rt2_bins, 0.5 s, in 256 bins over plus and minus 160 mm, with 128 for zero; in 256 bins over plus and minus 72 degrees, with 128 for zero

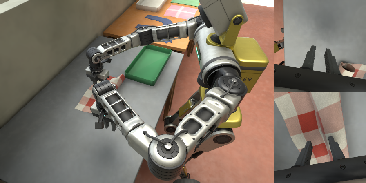R 568 -46 872, 3 -1 -100, -95 31 -4, 40. L 444 241 940, 1 0 -100, 95 -30 0, 23. Base. Camera 290 644 1582, 7 -69 -72, -100 -10 -1

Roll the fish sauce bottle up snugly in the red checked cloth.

0 107 135 139 125 119 128 200 128 128 128 128 128 128 201 128 128 128
